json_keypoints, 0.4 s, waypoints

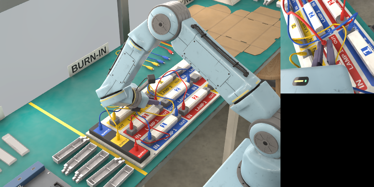R 515 -60 865, -29 -79 -54, -94 35 0, 10. Base. Camera -180 797 1750, 53 -59 -61, -77 -64 -4
{"arm": {"points": [550.1, 34.8, 929.4, 529.3, -65.4, 864.9, 500.8, -54.9, 864.9]}, "base": [0.0, 0.0, 0.000]}

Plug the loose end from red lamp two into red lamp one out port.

{"arm": {"points": [547.3, 22.0, 923.0, 522.2, -76.5, 858.4, 503.2, -69.4, 858.2]}}
